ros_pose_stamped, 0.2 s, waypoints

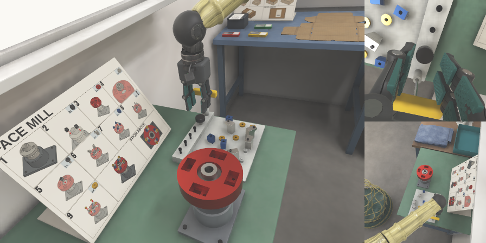R 839 -162 108, 0 1 -100, 98 -19 0, 39. Base. Camera 658 434 522, 30 -73 -61, -95 -28 -14
pose: {position: {x: 0.8394, y: -0.1624, z: 0.1077}, orientation: {x: -0.771, y: -0.637, z: -0.001, w: 0.003}}
gripper: {position: 0.0392}
base: {forward: 0.0000, left: 0.0000, turn_left: 0.000}

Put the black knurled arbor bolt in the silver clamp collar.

pose: {position: {x: 0.8392, y: -0.1631, z: 0.0876}, orientation: {x: -0.771, y: -0.637, z: -0.002, w: 0.000}}
